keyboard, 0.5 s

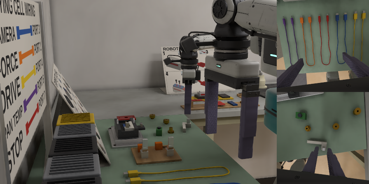R 189 348 1237, -1 100 0, 14 1 99, 28. L 176 239 627, 0 100 0, -24 0 97, 128. Base. Camera 420, 0 21 98, 100 2 0

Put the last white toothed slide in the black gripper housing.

R> d4 f9 w3 q2
